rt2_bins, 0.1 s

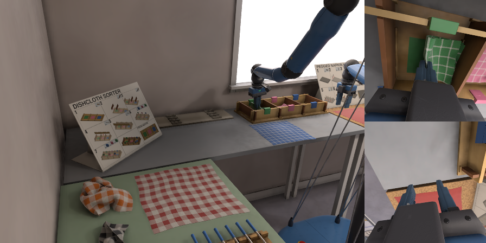R 393 -288 96, 1 0 -100, 100 1 1, 48. L 612 142 63, 3 -12 -99, -2 -99 12, 3. Base. Camera -765 1124 629, 87 -32 -38, -34 -94 0

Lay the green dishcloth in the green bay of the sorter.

0 128 128 128 128 128 128 124 128 132 126 126 128 128 255 128 128 128
